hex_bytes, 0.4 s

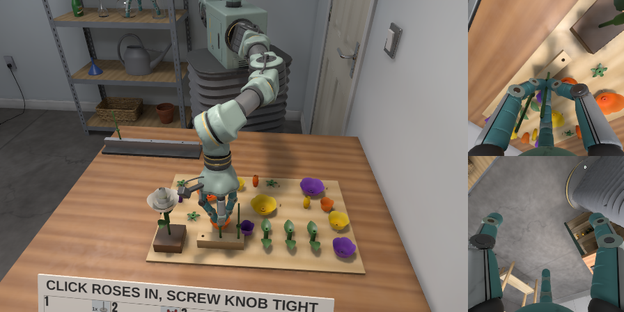R -443 328 1654, 0 100 0, 34 0 -94, 142, tips 0 -82 147, 71 41 147, -71 41 147. L -34 567 533, 1 99 -13, -94 6 34, 1, tips 0 9 147, 7 -3 147, -7 -4 147. Base. Camera 672, 0 58 81, 100 0 0

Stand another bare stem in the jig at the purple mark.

8008008008008008000008008008008008008008008008008177FD739800800800FEE8007CD7E87D88197E283681B7DB800800800
